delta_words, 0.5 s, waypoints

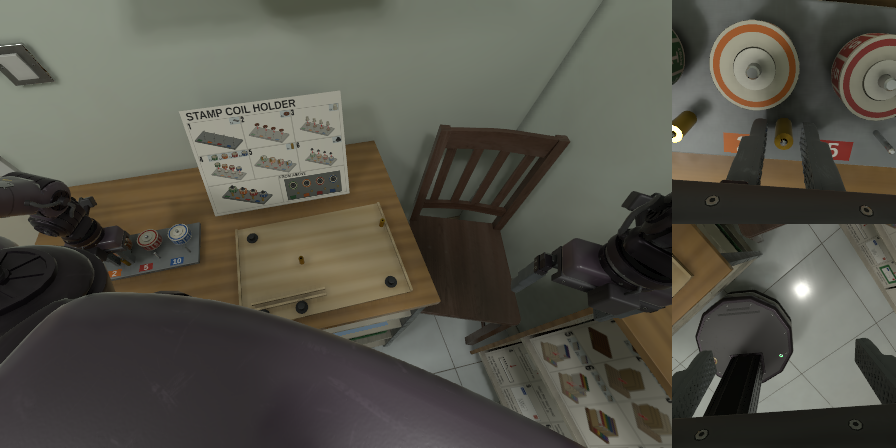R 345 432 134, 0 100 0, 93 0 -38, 110. L -561 687 316, 0 100 0, 97 0 22, 26. Base. Head 22 58. Camera 726, 0 85 53, 100 0 0

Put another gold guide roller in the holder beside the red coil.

R right 0 tipaway 0 L right 24 up 53 B500500500
